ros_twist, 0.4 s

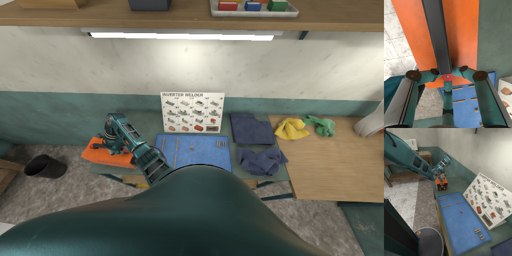R 311 454 146, 0 0 -100, 82 -58 0, 19, tips 0 -18 151, 15 9 151, -15 9 151. Base. Camera 99 14 844, 53 10 -84, 19 -98 0

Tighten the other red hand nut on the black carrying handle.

twist: {linear: {x: 0.000, y: 0.000, z: 0.000}, angular: {x: 0.00, y: 0.00, z: 0.00}}
gripper: {position: 0.027}
thumb: {thumb_x: 0.000, thumb_y: -0.051, thumb_z: 0.019}
index: {index_x: 0.058, index_y: 0.036, index_z: 0.030}
middle: {middle_x: -0.057, middle_y: 0.035, middle_z: 0.030}
cmd_vel: {linear: {x: 0.000, y: 0.000}, angular: {z: 0.000}}
